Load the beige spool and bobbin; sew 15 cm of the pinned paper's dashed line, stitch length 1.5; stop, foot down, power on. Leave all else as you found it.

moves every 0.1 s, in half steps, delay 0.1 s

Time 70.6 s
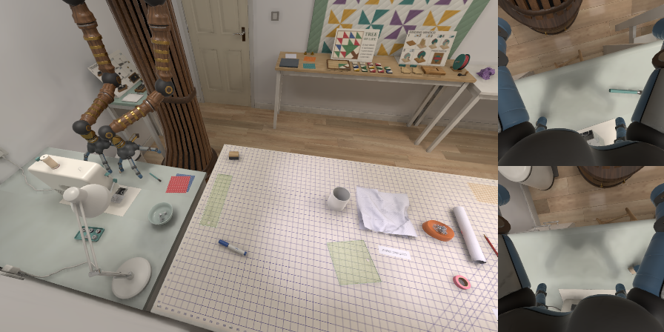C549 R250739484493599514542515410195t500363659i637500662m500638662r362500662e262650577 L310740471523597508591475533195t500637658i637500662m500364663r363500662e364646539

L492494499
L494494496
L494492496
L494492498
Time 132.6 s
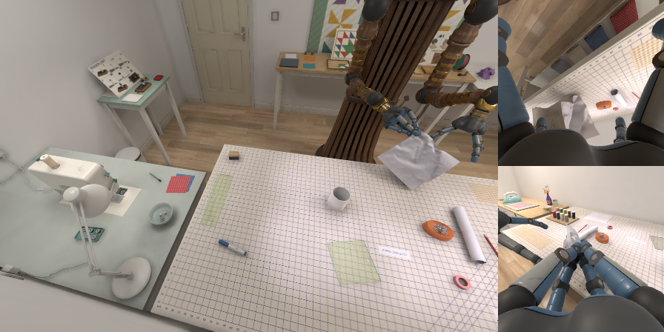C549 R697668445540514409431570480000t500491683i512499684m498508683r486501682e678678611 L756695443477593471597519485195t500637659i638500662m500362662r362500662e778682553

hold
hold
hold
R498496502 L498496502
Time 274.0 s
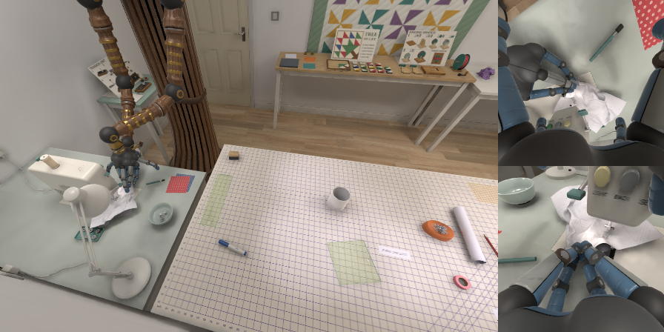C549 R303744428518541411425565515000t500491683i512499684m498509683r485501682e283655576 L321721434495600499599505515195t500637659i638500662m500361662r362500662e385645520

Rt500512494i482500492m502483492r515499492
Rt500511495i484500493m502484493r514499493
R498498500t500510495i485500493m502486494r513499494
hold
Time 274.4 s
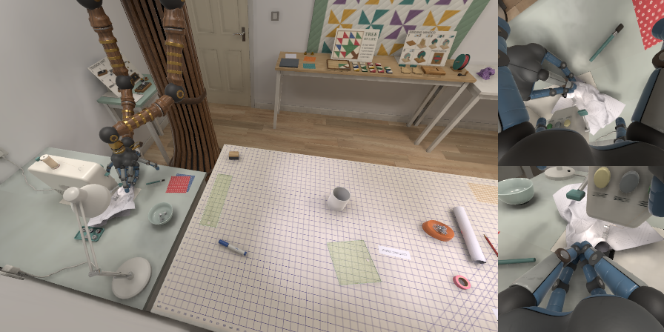C549 R303744427517540410425564515000t500491683i512499684m498509683r485501682e283655576 L321721434495600499599505515195t500637659i638500662m500361662r362500662e385645520

hold
hold
Ri484501493
hold
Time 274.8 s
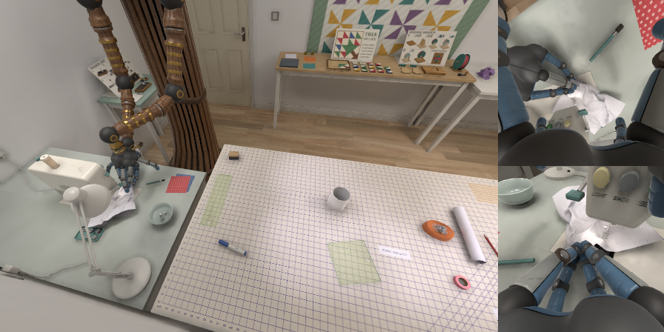C549 R302744427517540410425564515000t500491683i512499685m498509683r485501682e283655575 L321721434495600499599505515195t500637659i638500662m500361662r362500662e385645520

hold
hold
hold
R500498500500502500500
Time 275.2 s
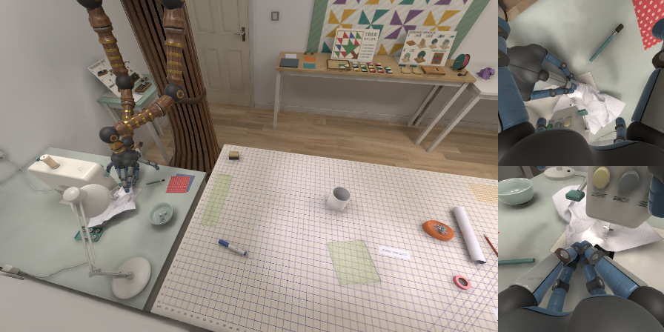C549 R302744427517540410425564515000t500491683i512499685m498509683r485501682e283655575 L321721434495600499599505515195t500637659i638500662m500361662r362500662e385645520

hold
R500496498500502500500
hold
R500498498500502500500
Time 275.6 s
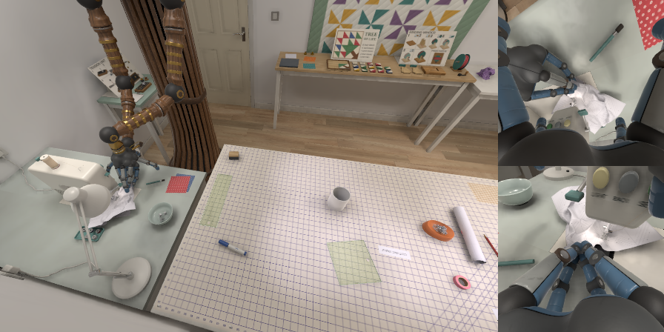C549 R302744427516540410425564516000t500491683i512499685m498509683r485501682e283655575 L321721434495600499599505515195t500637659i638500662m500361662r362500662e385645520

R500498498
R500498498500502500500
hold
R500496498
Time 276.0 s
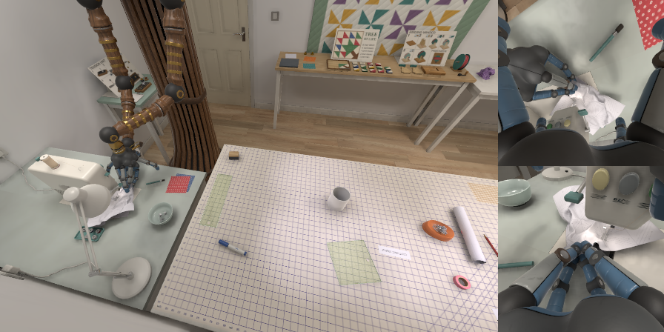C549 R302744426515540410425565516000t500491683i512499685m498509683r485501682e284654574 L321721434495600499599505515195t500637659i638500662m500361662r362500662e385645520

Rt500511494m502486493r513499493
Rt500511495
Rm502487494
hold
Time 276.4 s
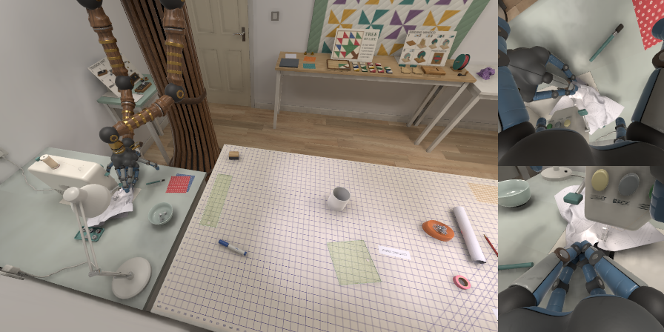C549 R302744425515541410425565517000t500490683i512499685m498508683r485500682e284654574 L321721434495600499599505515195t500637659i638500662m500361662r362500662e385645520

hold
hold
hold
hold
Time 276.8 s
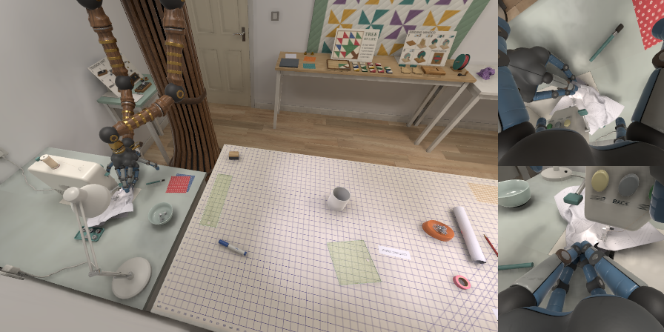C549 R302744425515541410425565517000t500491683i512499684m498509683r485501682e284654574 L321721434495600499599505515195t500637659i638500662m500361662r362500662e385645520

hold
R498498502
hold
R498498502
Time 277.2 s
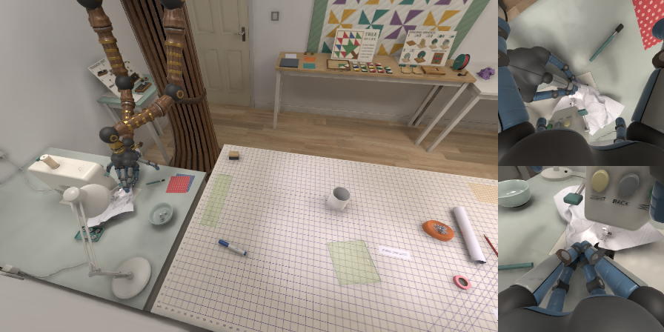C549 R302744425515541410425565517000t500491683i512499684m498509683r485501682e284654574 L321721434495600499599505515195t500637659i638500662m500361662r362500662e385645520

R496498500500498500500
hold
R496498500t500511494i484501493m502486493
hold
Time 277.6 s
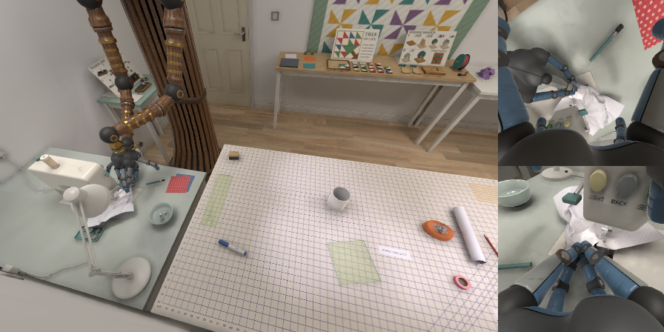C549 R302744425516540410425565516000t500491683i512499684m498509683r485501682e283654573 L321721434495600499599505515195t500637659i638500662m500361662r362500662e385645520

R498498500500498500500
R496498500
Ri484500493m502485493r514499493e504500494
Rt500512494i482500492m502483492r515499492
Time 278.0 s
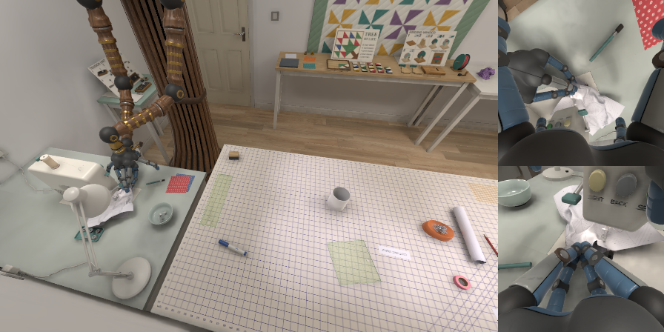C549 R302744425517541410425565515000t500491683i512500684m498509683r485501682e282654573 L321721434495600499599505515195t500637659i638500662m500361662r362500662e385645520

Rt500513493i481500491m502482491r516499491
Rt500514493i480500490m502481491r517499491
Rt500515493i479501490m502480490r519499490
Rt500516492i478501489m502479489r520499489
